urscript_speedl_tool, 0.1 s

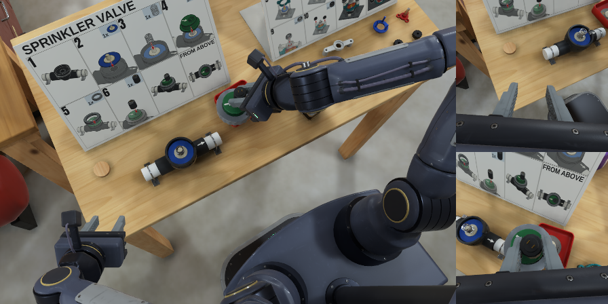R 24 785 404, -55 76 33, 51 0 86, 27. L -240 785 122, 0 79 61, 100 0 0, 42. Base. Camera 936, 0 94 33, 100 0 0

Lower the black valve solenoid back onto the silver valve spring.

speedl(in_tool([0.074, -0.187, 0.062, 0.21, -0.01, -0.27]), a=5) # right
rq_move(255) # right
speedl(in_tool([-0.001, -0.006, -0.008, 0.06, 0.02, -0.05]), a=5) # left
rq_move(157) # left
set_base([0.000, 0.000, 0.00])
